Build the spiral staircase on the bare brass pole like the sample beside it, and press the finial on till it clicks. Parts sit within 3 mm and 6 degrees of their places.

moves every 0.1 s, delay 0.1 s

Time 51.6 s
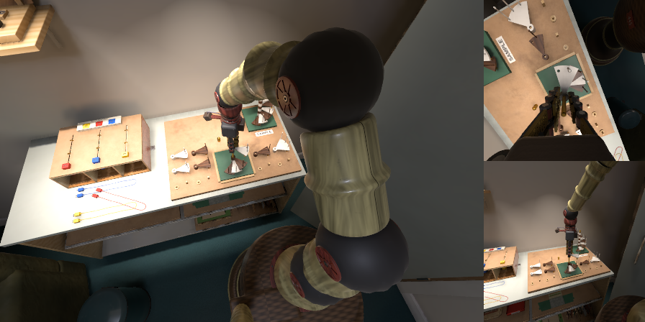C561 R489685367500600500487500401017e523545297

R501523498
R502513499
R502504499
hold
hold
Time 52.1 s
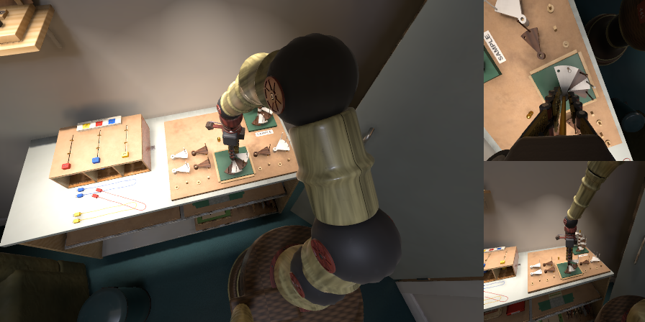C561 R490693366500600501487501401017e521547300

R501498499
hold
R501499499500499500500
R501500499500498500500
R501501499
R501501499
R501501499
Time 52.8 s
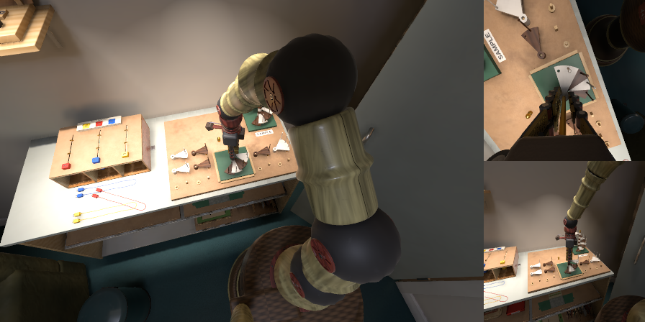C561 R490694366500600501489501401017e521548301

R501501500
R501500500500501500500
R501499499500503500513
hold
hold
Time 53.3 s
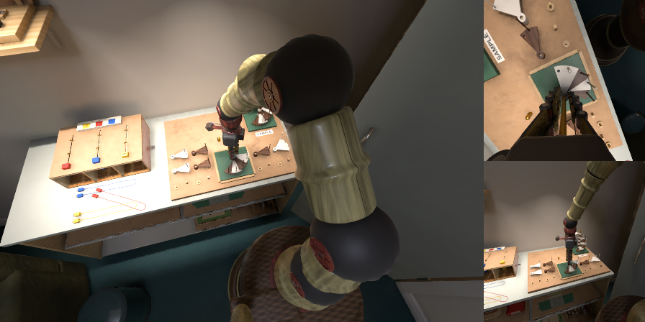C561 R490695366500600500486500401017e521548301

hold
hold
hold
hold
hold
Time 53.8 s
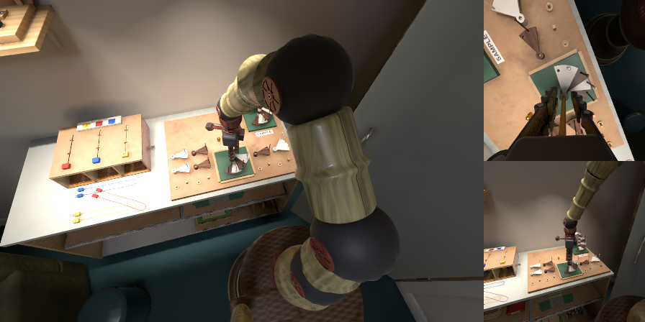C561 R490695366500600501486501401030e521548301

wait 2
R501495499500500500504
R501489499
R501476499
R502463499
R502449499
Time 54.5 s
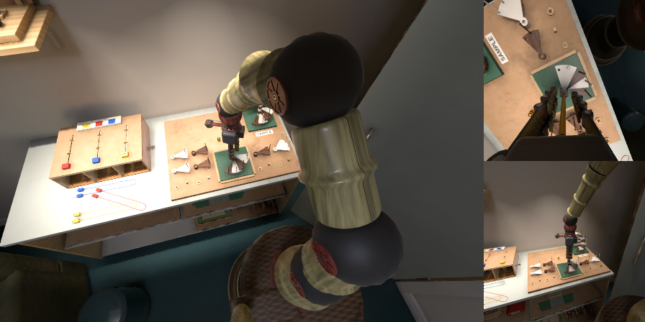C561 R490686366500600501486501401034e523544296

R502442499
R504441501500498500500
R510447503500495500500
R522464509499487500500
R535484514499480500500
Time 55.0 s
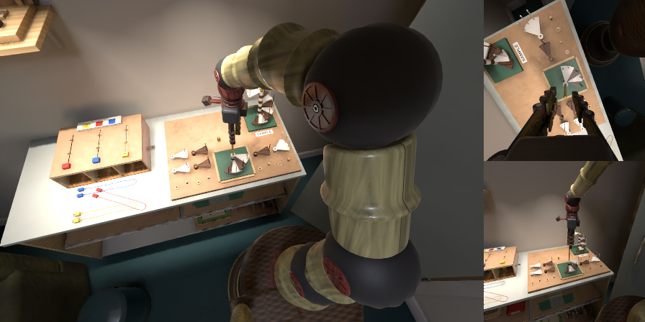C561 R494659369499600501495501400034e530536285

R545512519499475499500
R548533520500473499500
R541549516500476499500
R530555510500483499500
R516551504501491499500
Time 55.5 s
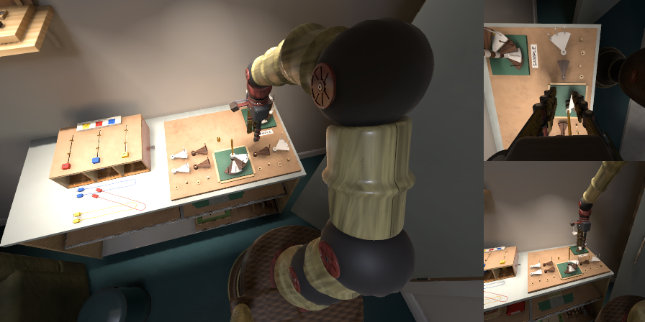C561 R515680377499600499537499407034e533542297

R507542501501496499500
R502527499
R501514498
hold
R501500498
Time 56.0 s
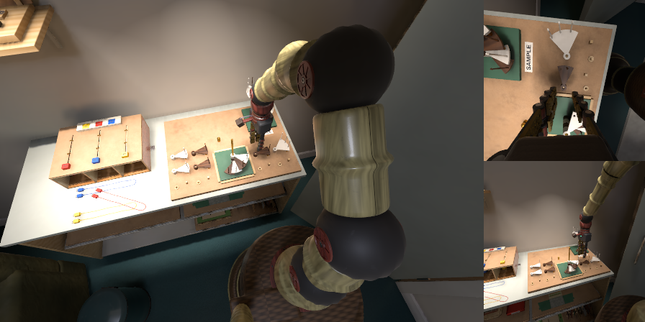C561 R516690377500600500539500408034e532547304

hold
hold
hold
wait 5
R501501499
R500506500
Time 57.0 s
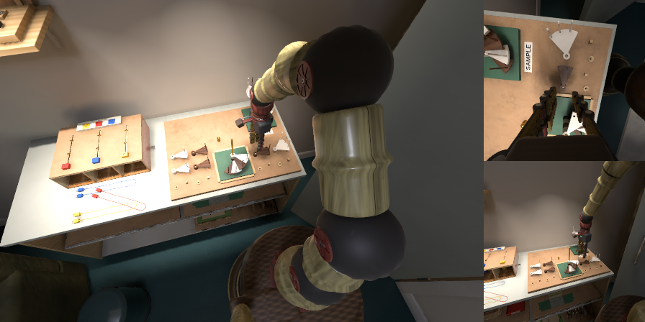C561 R515691377500600500539500408034e532547305

R500514500
R499522500
R500527500
R500528500
R501524499
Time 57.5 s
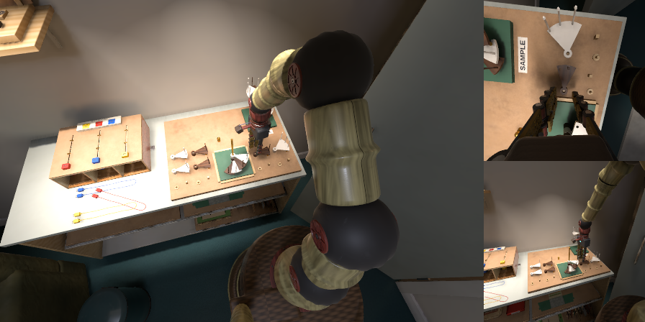C561 R515703378500600499539499408034e530553312

R501518499
R501511499
R501506498
R501502499
hold
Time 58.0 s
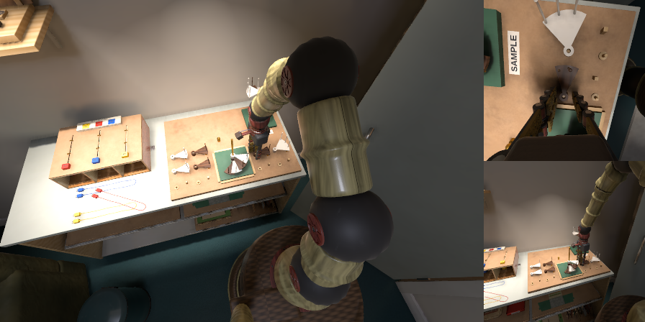C561 R515709378500600500539500408034e529557315

R501499499500500500466
hold
hold
hold
hold
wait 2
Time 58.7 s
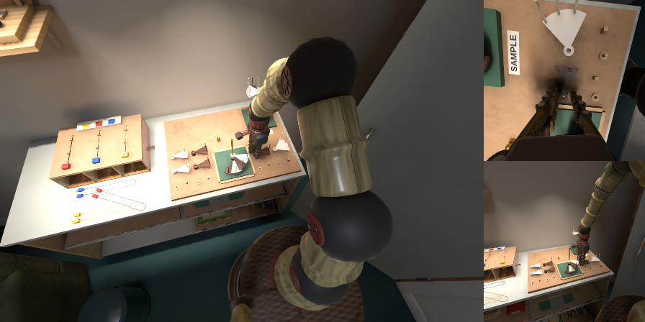C561 R515710378500600500539500408019e529557315

hold
hold
hold
hold
hold
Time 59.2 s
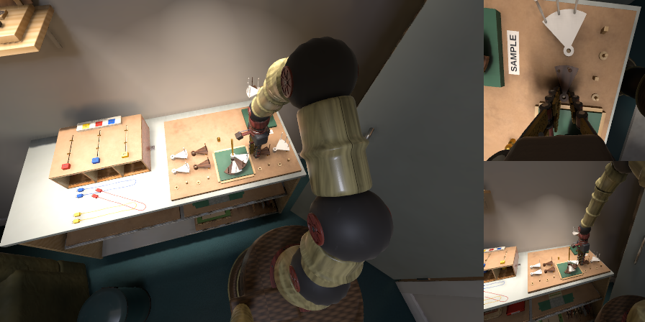C561 R515710378500600500539500408017e529557315

R501496499
R501493499
R501484499
R501475499
R501463499
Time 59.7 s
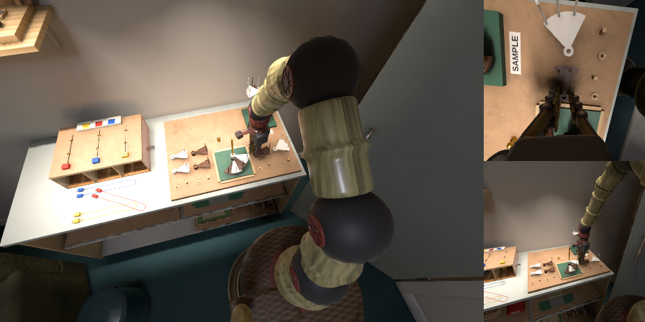C561 R515705377500600500539500408017e530554311

R501454500
R499448499
R496447497
R487447493
R478447489
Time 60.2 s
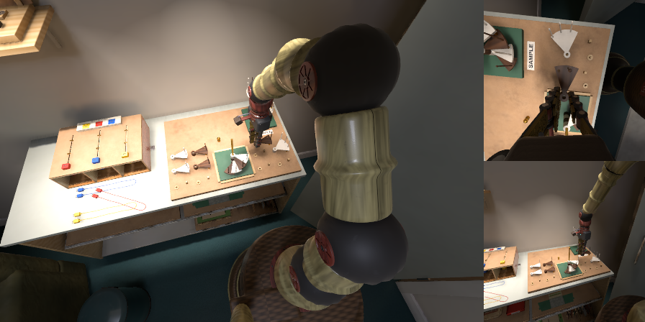C561 R513681377500600500539500408017e532543297

R468447485500500500500
R462448482
R462453482
R466460484
R476473489
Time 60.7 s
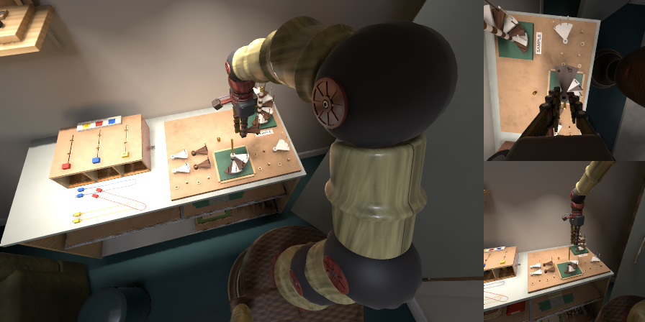C561 R496655369501600501539501408017e531535283

R485485493
R494496496
R499502498
hold
R501500499
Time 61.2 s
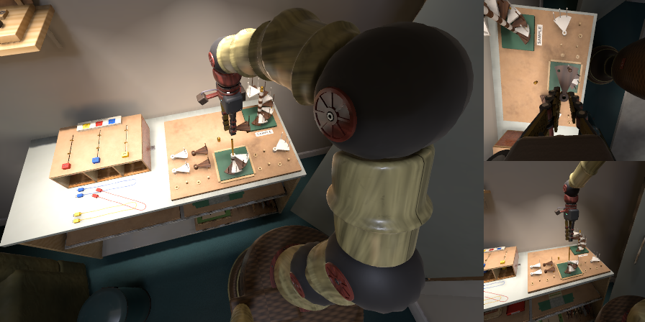C561 R490652366500600500539500408017e530535281

hold
hold
R501498499
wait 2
R501501499
R501504499
R501510500
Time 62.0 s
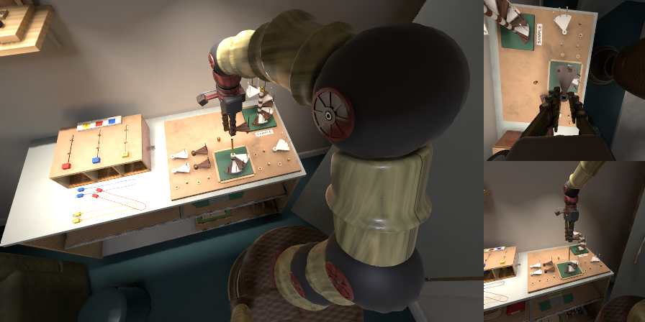C561 R489653366500600500539500408017e530535282

R501514500500499501500
R502515499
R502512499
R501508499501500500500
R501505499
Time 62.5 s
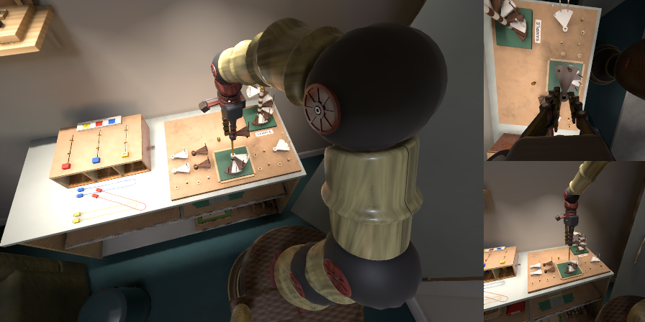C561 R489660367500600500540500408017e529537285

R501503499
R501503499
R502503499
R502503499
R501502499
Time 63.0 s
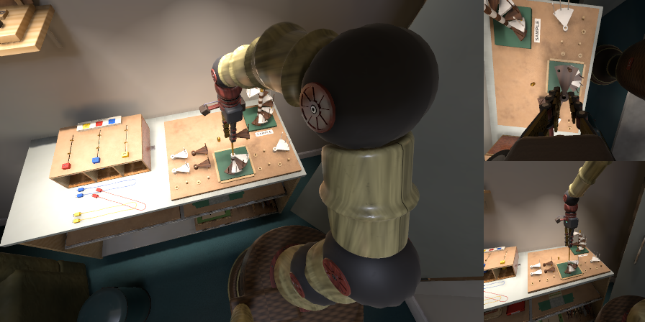C561 R490663367500600501540501408017e528537286

R501503499
R501505499
R501508499
R501516499
R501525499
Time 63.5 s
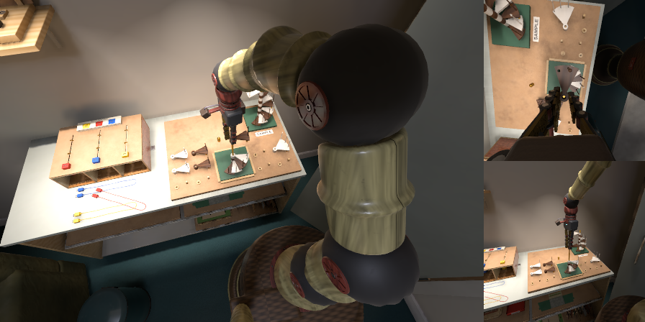C561 R489667367500600501540501408017e527539288

R501533499
R501535499
R501533499
R502529499
R502519499
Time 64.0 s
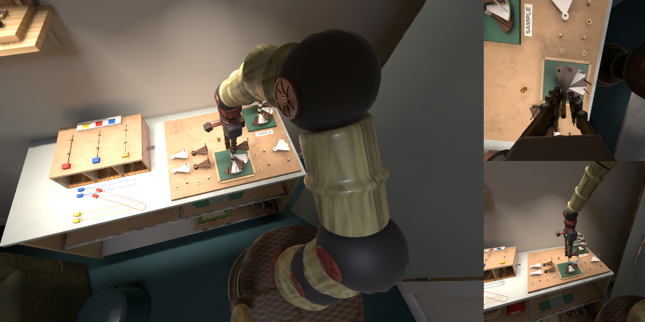C561 R489685366500600500540500408017e523545296

R501511499
R501503499
hold
hold
hold
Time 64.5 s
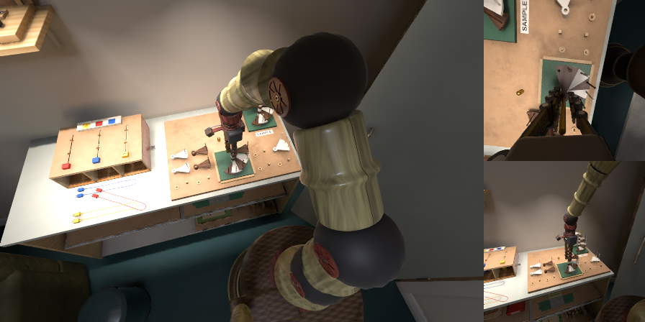C561 R490689366500600501540501408017e522546298

R501499499500501500500
R501500499
R501501499
R501501499
R501501499
R501501499
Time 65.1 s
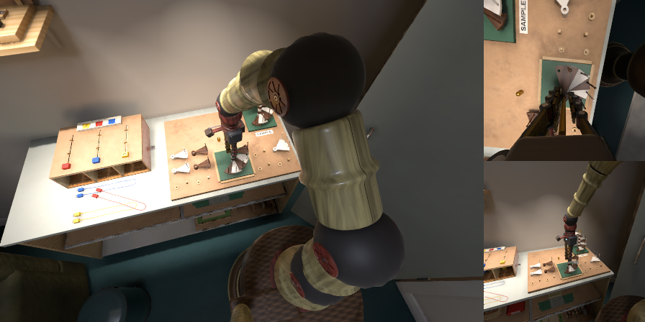C561 R490690366500600501539501408017e522546299

R501500499500501500500
R501499499500502500513
hold
hold
hold
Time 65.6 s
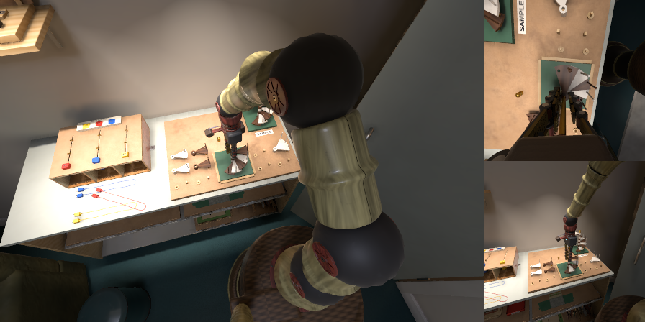C561 R489690366500600501537501407018e522547299

hold
hold
hold
hold
R502494500500500500504
R502489499
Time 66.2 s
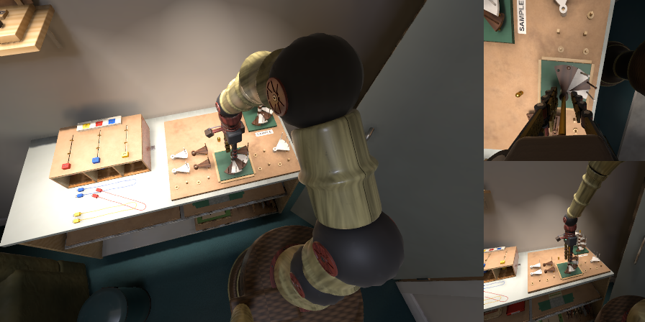C561 R490690366500600501537500407030e522546299

R501483499
R499482498
R494487498
R486494497
R472498494
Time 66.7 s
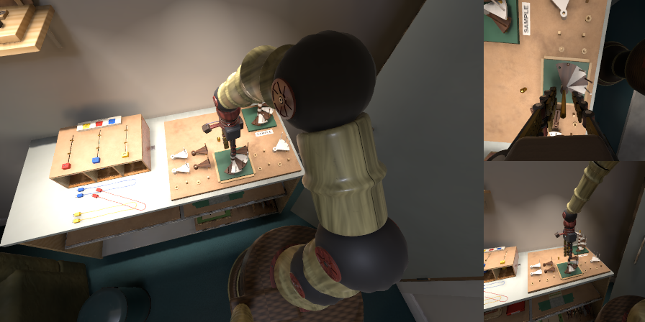C561 R486684366500600501537501407034e522544296

R459499492
R450499489
R446498488500499501500
R444498488
R444498488
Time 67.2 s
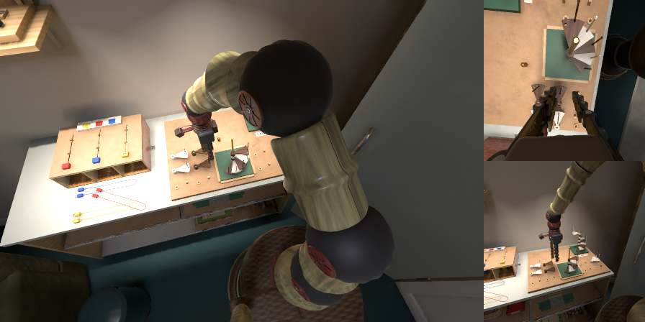C561 R460684361501600501538500408034e510548296

R444498488
R445498488
R448498489
R454500490499499501500
R465507493
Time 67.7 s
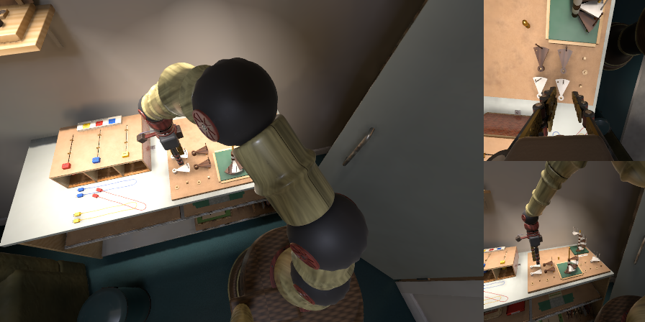C561 R432684355501600500539500408034e496554297

R478513495
R491514497
R498510499
hold
hold
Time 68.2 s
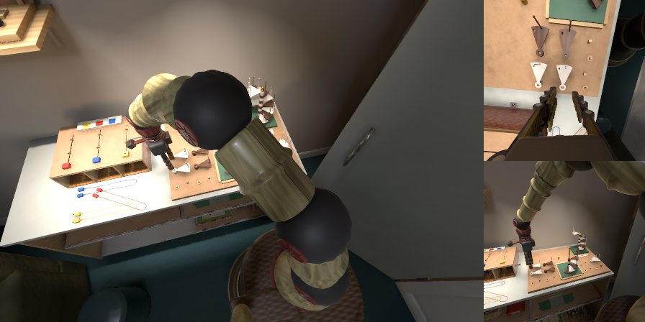C561 R426690354500600500539500408034e491558299

R501498499
hold
hold
hold
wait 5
R501501500
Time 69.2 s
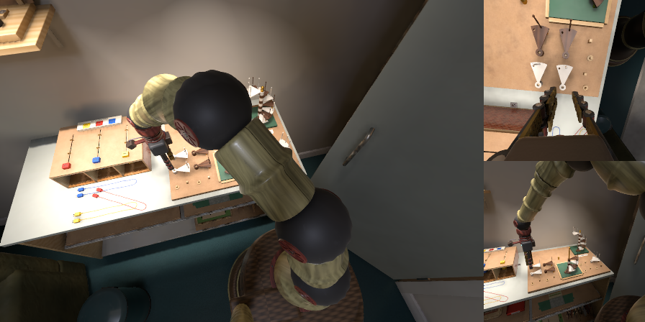C561 R426690354500600500539500408034e491558299

R501505500
R501514501
R500521501
R500527501
R500528500
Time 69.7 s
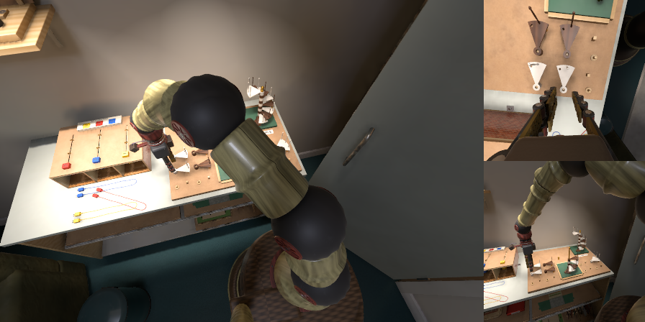C561 R425699355500600500539500408034e487563302

R502524499
R502517499
R501509499
R501505499
R501501499
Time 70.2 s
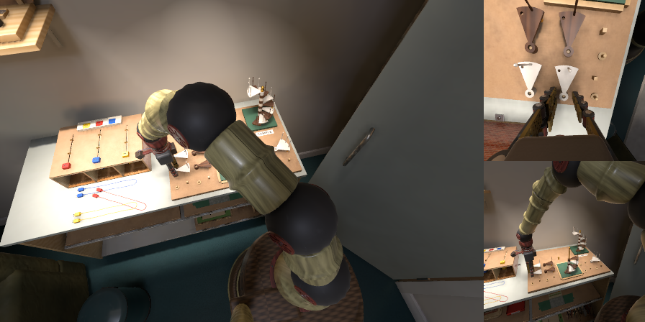C561 R426709355500600500539500408034e485568304

hold
R501498500500501500466
hold
hold
hold
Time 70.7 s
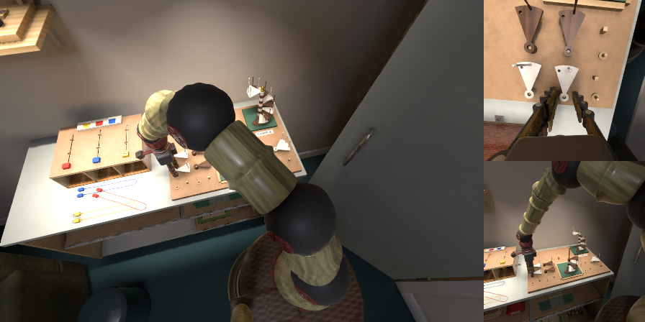C561 R426709355500600500538500408034e485568304

hold
hold
hold
hold
hold
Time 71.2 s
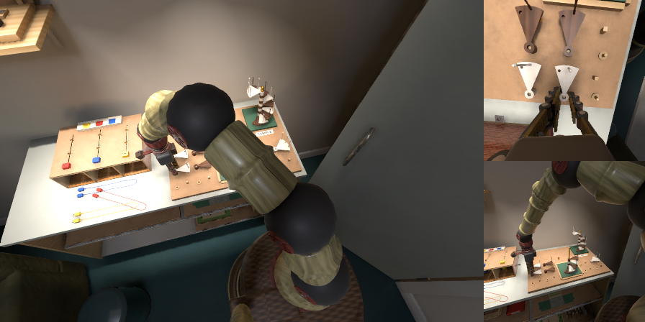C561 R426709355500600500538500408018e485568304

hold
hold
hold
R501497499
R501494499
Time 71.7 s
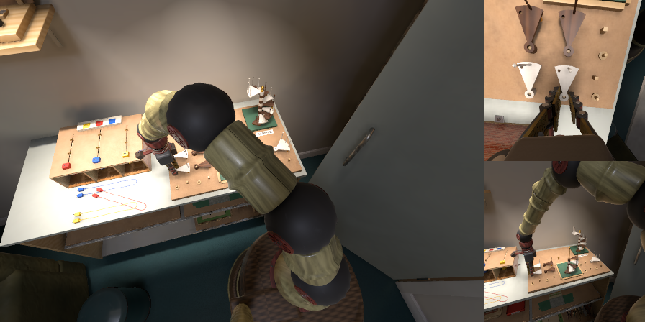C561 R426709355500600500538500408017e485568304

R501486499
R502477499
R504466499500499500500
R507458500500498500500
R515452502500497500500
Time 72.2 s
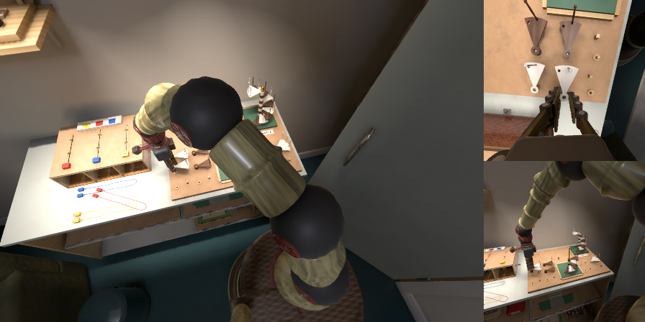C561 R427693355500600500540500408017e490561300

R524450503500495500500
R534450505500492500500
R542449507500490499500
R547449507499489499500
R549450508499489499500
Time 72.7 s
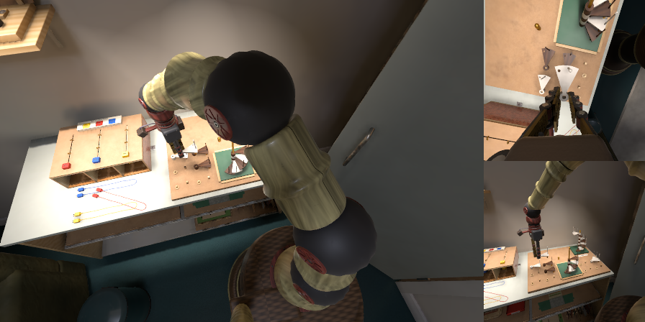C561 R444670358499600500552501415017e507546292

R550453508500489499500
R550457508500488499500
R550465508500488499500
R550475508500488498500
R549486508500489498500
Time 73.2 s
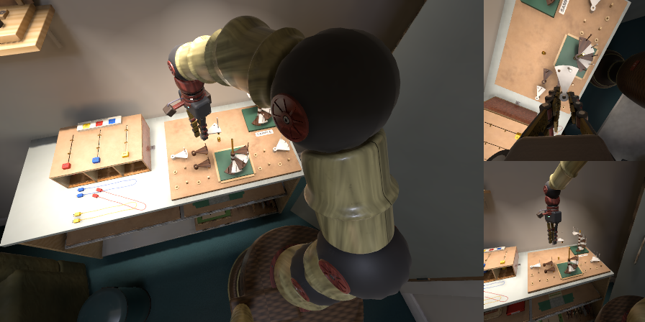C561 R469651363499600500569501428017e523537284

R548493508500489499500
R542497507500490499500
R535498505500492499500
R524500503500495499500
R515501501500497499500
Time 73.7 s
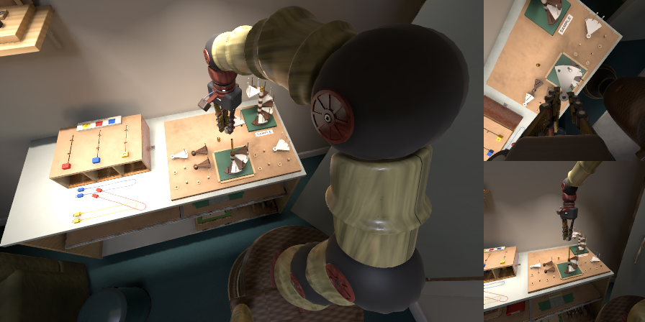C561 R488649366499600499579500439017e530535281

R507504500
R503505500
R501503499
hold
hold
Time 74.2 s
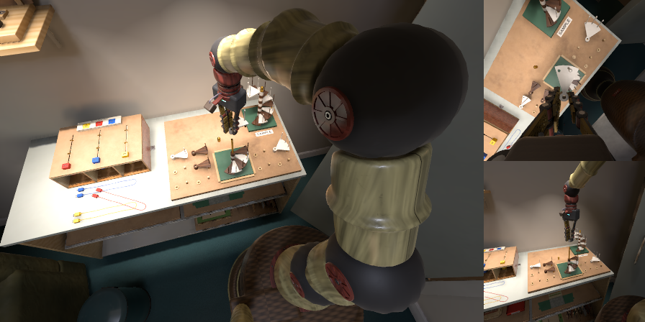C561 R490651366500600499580499440017e530535282

R502498499
hold
hold
hold
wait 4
R501501499
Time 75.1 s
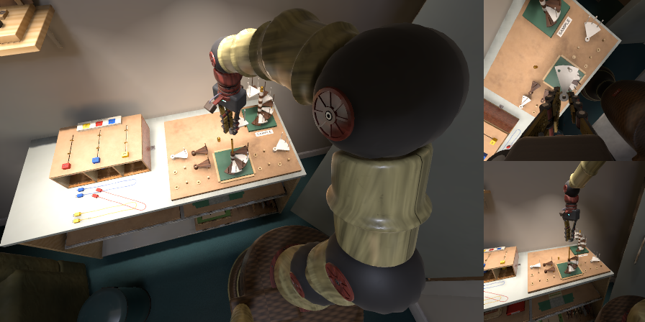C561 R490651367500600499580500440017e530535282

R501504499
R501510499
R501513499501499501500
R501514499
R501512499501500500500
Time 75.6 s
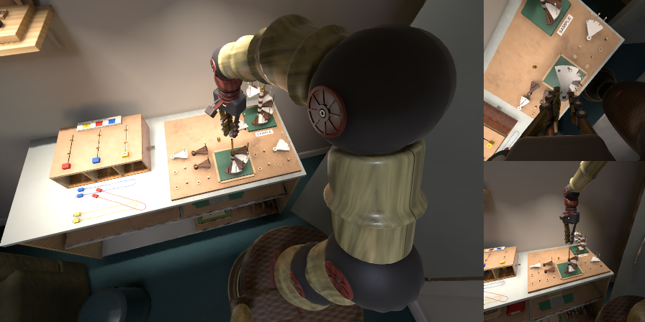C561 R490658367499600500581501441017e530536283

R501509499
R501506499
R501503499
R501503499
R501502499
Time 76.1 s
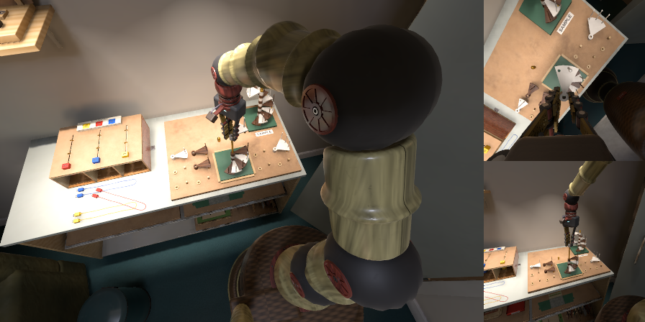C561 R490661367500600500580500441017e529537285

R501503499
R502503499
R502504499
R501506499
R501509499
